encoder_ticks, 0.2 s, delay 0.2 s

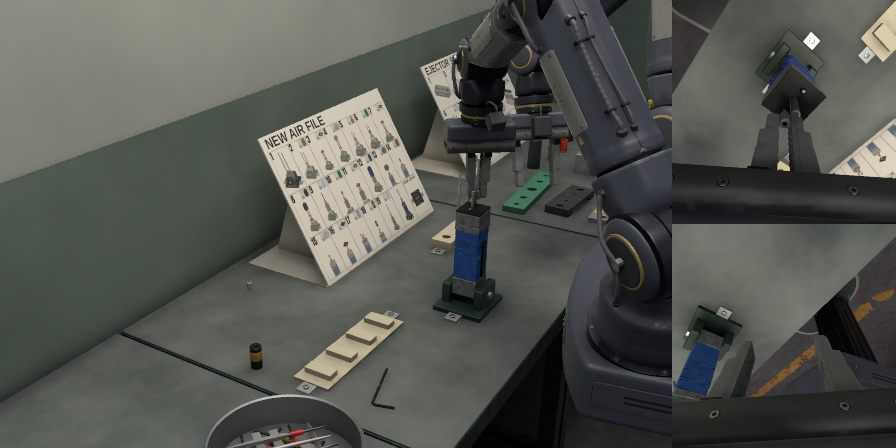R joints 27 10 1 120 -8 58 40, 290 -303 181, -17 30 -94, -86 -50 0, 55. L joints -46 49 5 87 -19 62 -4, 363 -138 212, -1 1 -100, 91 41 -1, 9. Torso joints 541. Base. Camera 78 1126 721, 36 -84 -41, -92 -39 -2
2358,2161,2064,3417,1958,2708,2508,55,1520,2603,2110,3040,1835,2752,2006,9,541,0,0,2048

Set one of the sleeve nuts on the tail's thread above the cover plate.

2358,2160,2064,3417,1958,2708,2507,55,1521,2606,2108,3042,1833,2744,2008,0,541,0,0,2048
